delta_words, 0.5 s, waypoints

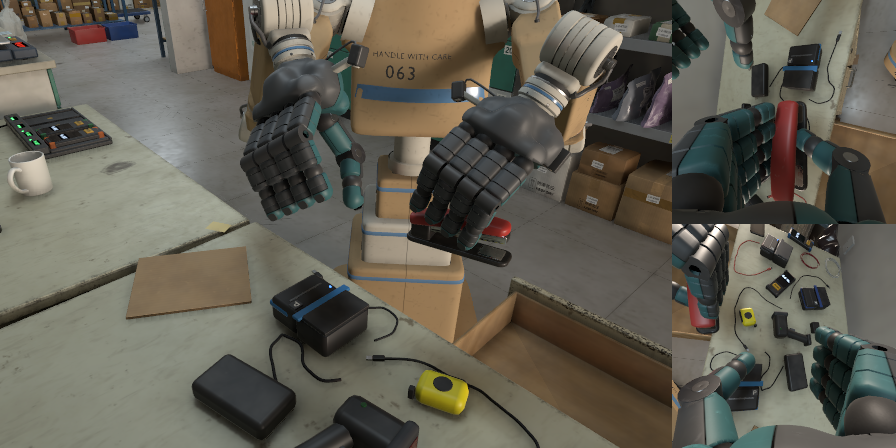R -15 302 599, 22 77 -60, -65 -34 -68, 84, tips 0 -57 181, 43 54 184, 14 54 184, -14 54 184, -43 54 184. L 163 346 612, -55 81 -20, 48 50 72, 24, tips 0 27 179, 43 -23 183, 14 -23 183, -14 -23 183, -43 -23 183. Camera 723, 0 51 86, 100 0 0

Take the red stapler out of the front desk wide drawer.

R down 127 tipaway 0 open 1t500499500i500501500m500501500r500501500l500501500 L down 126 away 1 tipaway 0 close 14t500481494i500508498m500508498r500509498l500508498
